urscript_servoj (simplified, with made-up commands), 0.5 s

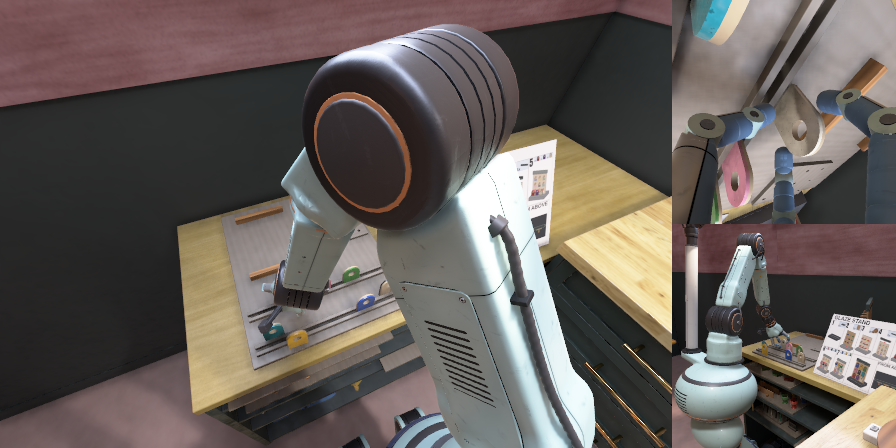R joints -24 23 135 49 -17 -30, 409 147 52, 47 2 -88, 88 4 47, 47, tips 0 -17 147, 34 19 147, -34 19 147. Torso joints 270. Base. Camera 45 180 697, 61 -25 -75, -38 -92 0
servoj([-0.4206, 0.4033, 2.3484, 0.8507, -0.3046, -0.5245])
rq_move(170)
set_thumb([0.000, -0.017, 0.147])
set_index([0.034, 0.019, 0.147])
set_middle([-0.034, 0.019, 0.147])
set_torso([0.270])
set_base([0.000, 0.000, 0.0000])

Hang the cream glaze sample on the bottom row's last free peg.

servoj([-0.4206, 0.4030, 2.3483, 0.8518, -0.3045, -0.5256])
rq_move(211)
set_index([0.023, 0.014, 0.148])
set_middle([-0.023, 0.013, 0.148])
